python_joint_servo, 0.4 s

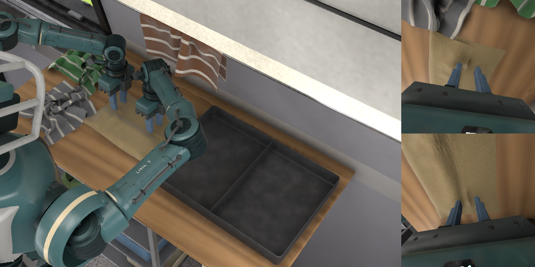R joints 98 10 -107 72 108 -81 -31, 504 -23 40, -10 0 -99, 99 -2 -10, 30. L joints 105 24 -115 82 111 -77 -39, 506 121 43, -10 0 -100, 100 -1 -10, 30. Torso joints 320. Base. Camera -255 -763 1290, 51 38 -78, 60 -80 0
right.servo_j([1.717, 0.178, -1.867, 1.249, 1.886, -1.416, -0.545])
right.gripper.move(0.030)
left.servo_j([1.825, 0.418, -2.013, 1.424, 1.939, -1.341, -0.687])
left.gripper.move(0.030)
torso.move(0.320)
base.move(0.000, 0.000, 0.000)

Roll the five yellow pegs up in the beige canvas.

right.servo_j([1.767, 0.200, -1.889, 1.390, 1.875, -1.360, -0.439])
right.gripper.move(0.074)
left.servo_j([1.867, 0.459, -2.017, 1.568, 1.895, -1.299, -0.588])
left.gripper.move(0.074)
